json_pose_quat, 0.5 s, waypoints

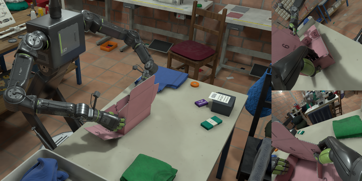R 537 -161 139, 3 87 -50, 98 -12 -16, 0, tips 16 45 121, 20 57 123, 3 57 125, -13 58 121, -28 58 109. L 470 109 51, -1 -13 -99, 7 99 -13, 22, tips 15 -31 123, 22 -67 125, 4 -68 125, -13 -68 121, -28 -66 109. Base. Camera 1168 -1151 1059, -41 73 -54, 87 50 2
{"right": {"position": [0.537, -0.161, 0.139], "rotation": [0.381, -0.674, -0.543, -0.325], "gripper": 0.000, "thumb": [0.016, 0.045, 0.121], "index": [0.020, 0.057, 0.123], "middle": [0.003, 0.057, 0.125], "ring": [-0.013, 0.058, 0.121], "little": [-0.028, 0.058, 0.109]}, "left": {"position": [0.470, 0.109, 0.051], "rotation": [0.001, -0.036, -0.997, 0.064], "gripper": 0.022, "thumb": [0.015, -0.031, 0.123], "index": [0.022, -0.067, 0.125], "middle": [0.004, -0.068, 0.125], "ring": [-0.013, -0.068, 0.121], "little": [-0.028, -0.066, 0.109]}, "base": [0.000, 0.000, 0.000]}

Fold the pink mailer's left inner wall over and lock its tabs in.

{"right": {"position": [0.534, -0.159, 0.130], "rotation": [0.385, -0.677, -0.541, -0.317], "thumb": [0.015, 0.064, 0.112], "index": [0.020, 0.049, 0.120], "middle": [0.004, 0.049, 0.121], "ring": [-0.012, 0.054, 0.119]}, "left": {"position": [0.468, 0.104, 0.035], "rotation": [0.000, -0.042, -0.998, -0.044], "gripper": 0.020, "thumb": [0.016, -0.035, 0.123], "index": [0.021, -0.064, 0.125], "middle": [0.004, -0.069, 0.125], "ring": [-0.013, -0.066, 0.121], "little": [-0.027, -0.065, 0.109]}}
